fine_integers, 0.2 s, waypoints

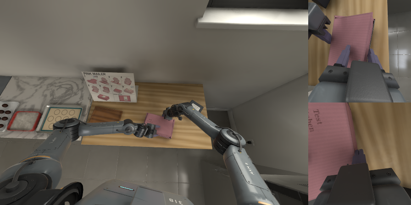R 458 -23 67, 1 35 -94, 100 -4 0, 1. L 316 10 118, 20 -51 -84, -97 3 -25, 56. Base. Head 12 69. Camera 215 12 974, 36 8 -93, 21 -98 0
45847,-2250,6743,-20676,-19948,-3710,72,31604,969,11848,18928,-21028,7923,5561,0,0,0,2085,11987

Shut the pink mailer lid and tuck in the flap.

46745,-5037,8570,-20685,-19953,-3705,538,31624,1046,11541,18909,-19630,5058,5561,-14,12,3,2106,11987
